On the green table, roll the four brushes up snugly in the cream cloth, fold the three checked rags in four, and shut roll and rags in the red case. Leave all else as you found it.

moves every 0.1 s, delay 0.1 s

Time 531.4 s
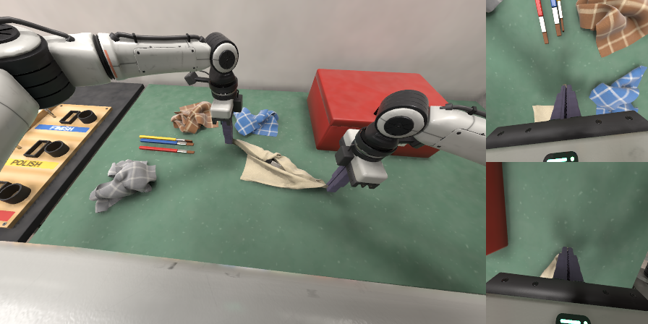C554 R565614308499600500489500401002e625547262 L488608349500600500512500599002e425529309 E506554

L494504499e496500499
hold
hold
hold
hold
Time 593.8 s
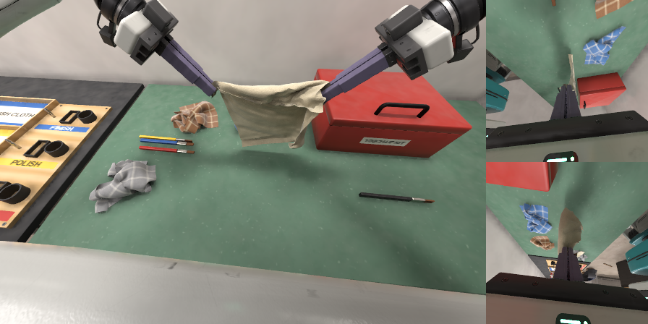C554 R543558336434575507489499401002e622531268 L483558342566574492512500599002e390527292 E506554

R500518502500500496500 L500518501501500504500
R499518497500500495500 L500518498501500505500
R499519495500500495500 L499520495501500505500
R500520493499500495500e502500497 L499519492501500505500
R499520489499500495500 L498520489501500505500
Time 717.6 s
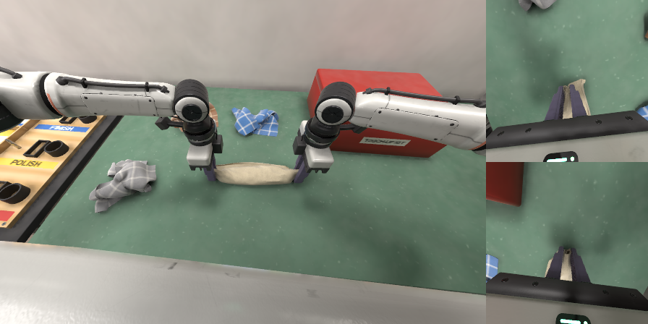C554 R543617319500600500498500400019e608542282 L477616320500600500503500600016e405536302 E506554

hold
L500500500500500500497
hold
L500500500500500500509
hold
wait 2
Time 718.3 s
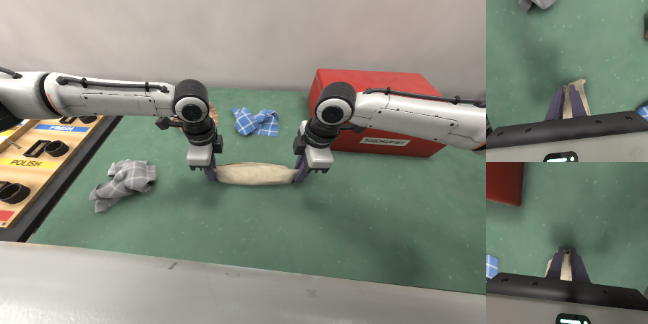C554 R543617319500600500498500400019e608542282 L477616320500600500503500600017e405536302 E506554

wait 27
R500500500500500500497 L500500500500500500497
hold
hold
hold
R500500500500500500497 L500500500500500500497
hold
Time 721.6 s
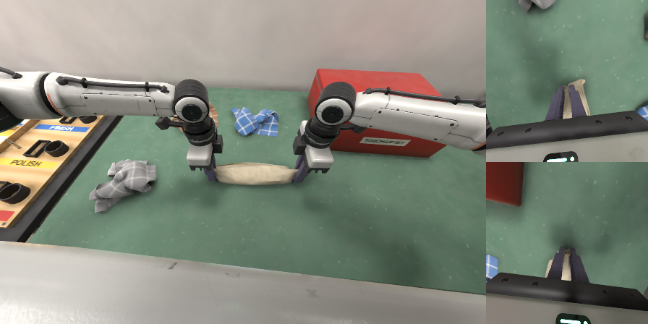C554 R543617319500600500498500400013e608542282 L477616320500600500503500600012e405536302 E506554

R500500500500500500497
hold
R500500500500500500497 L500500500500500501497
hold
L500500500500500500497
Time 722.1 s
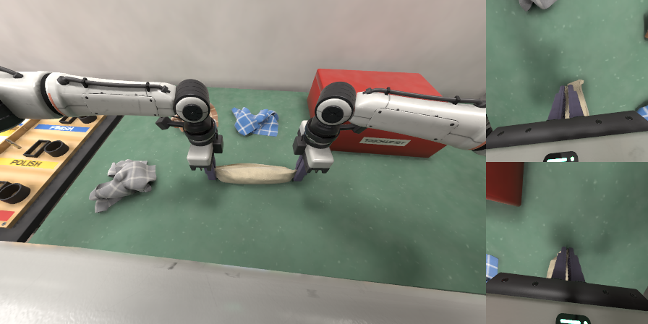C554 R543617319500600500498500400006e608542282 L477616320500600500503500600008e405536302 E506554

hold
hold
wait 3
R500498500 L500498500e502495501
R500495500 L500496500
R500493499500501500500 L500494500
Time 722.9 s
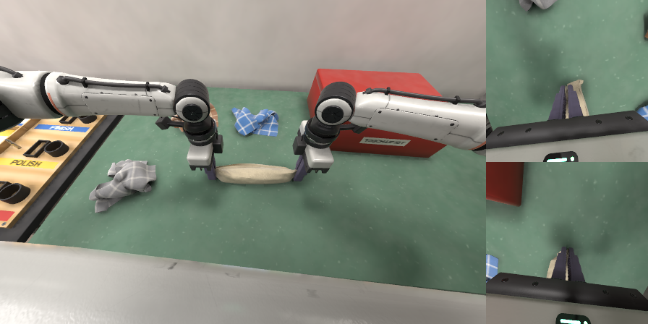C554 R543617319500600500498500400006e608541282 L477616320500600500503500600007e405535302 E506554

R500493499 L500493500499499500500
R501492499 L501491500
R502489499 L502489499500500500500
R503488498499500499500 L503488498
R503488498 L503488498
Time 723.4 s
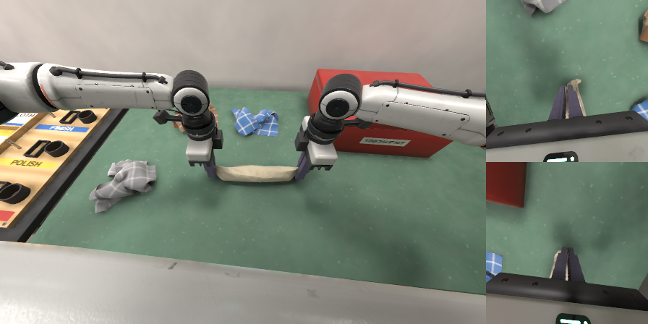C554 R543612318500600501497501400006e609540282 L477612320500600500502500600007e405533302 E506554

R503488499 L503488498
R503488498 L503488498
R502488498 L503488498
R502488498 L502488499
R502493499 L501493499
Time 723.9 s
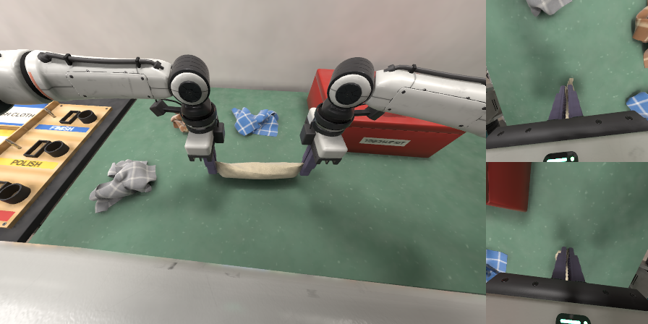C554 R545606317501600500497500400006e610537281 L479605319500600500502500600007e406530303 E506554

hold
R500500500 L500500500
hold
hold
hold
R513500496 L513499497
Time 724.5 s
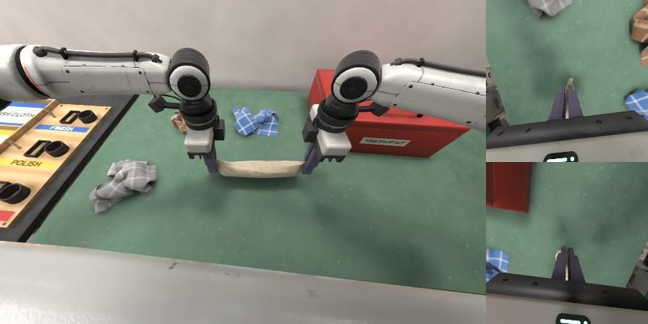C554 R545604317501600500497500400006e610536281 L479603319500600500502500600007e406529303 E506554

R527499491500501501500 L527499494500501500500
R533499488500502501500 L533499492
R532499488 L532499491500502500500e530497510
R530498489500501499500 L531499492e528495508
R531498489500502500500e519495474 L531498492501501499500
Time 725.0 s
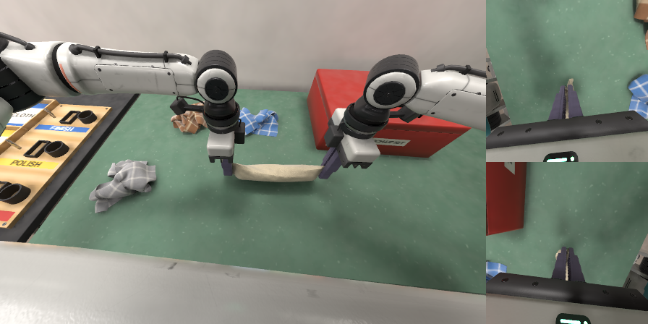C554 R558603312500600500496500400006e620536271 L492603315499600499504501600007e418529307 E506554

R532499489 L532498492501501499500
R531499489500501500500 L532498492500502500500
R531499489499501499500 L531499492
R532498489499501499500 L531499492500501499500
R531498489500502500500 L531499492
